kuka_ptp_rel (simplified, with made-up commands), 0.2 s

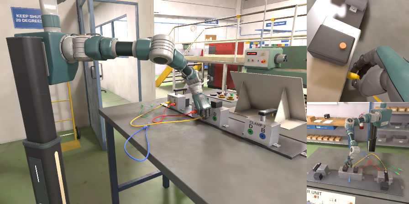R joints 85 86 -114 75 -106 68 -40, 371 -655 54, 35 5 -94, -71 -64 -30, 3, tips 12 38 124, 25 58 125, 6 55 125, -10 43 56, -22 42 51. Torso joints 805. Base. Camera -683 -755 415, 90 34 -26, 35 -94 -2

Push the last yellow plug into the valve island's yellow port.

PTP_REL {A1 0.00, A2 1.41, A3 0.14, A4 2.33, A5 -1.02, A6 0.26, A7 1.10}
GRIP(0.0)
SET_base({forward 0.0, left 0.1, turn_left 0.05})
